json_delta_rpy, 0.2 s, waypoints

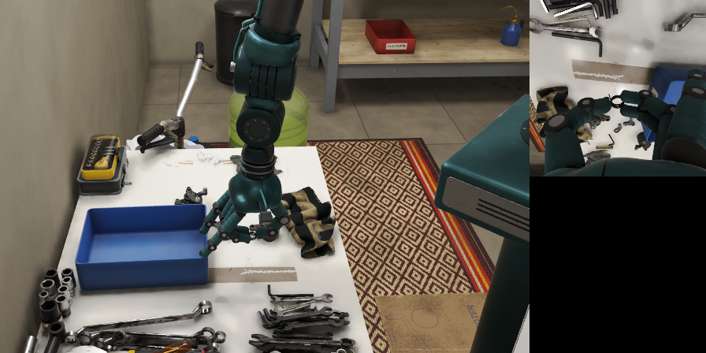R 449 275 97, 4 4 -100, 61 79 6, 10, tips 0 -18 129, 35 91 139, 12 11 131, -12 11 131, -35 83 143. Camera -142 942 824, 54 -64 -55, -76 -65 2

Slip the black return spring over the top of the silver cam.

{"arm": {"position": {"x": 8.0, "y": -16.6, "z": 5.0}, "rotation": {"roll": 0.0, "pitch": 0.0, "yaw": -9.5}, "grip": 0.00, "thumb": {"thumb_x": 0.0, "thumb_y": 4.6, "thumb_z": -2.4}, "index": {"index_x": 0.0, "index_y": 0.0, "index_z": 0.3}, "middle": {"middle_x": 0.0, "middle_y": -3.8, "middle_z": -1.7}, "ring": {"ring_x": 0.0, "ring_y": -2.6, "ring_z": -1.2}, "little": {"little_x": 0.0, "little_y": -0.1, "little_z": 0.1}}}
